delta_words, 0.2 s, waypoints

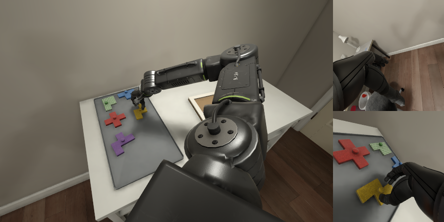R -128 522 537, 1 100 0, -72 0 70, 32, tips 12 17 104, 20 61 105, 5 62 105, -8 34 55, -18 33 50. L -402 311 -329, 0 100 0, 87 0 -49, 81, tips 13 10 103, 18 -89 104, 3 -90 105, -11 -90 102, -24 -88 86. Base. Head -61 46. Camera 1367, 0 72 69, 100 0 0

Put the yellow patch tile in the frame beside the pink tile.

R down 4 close 9t500505500i500495500m500496500r500500499l500500499 L right 0 B500500500
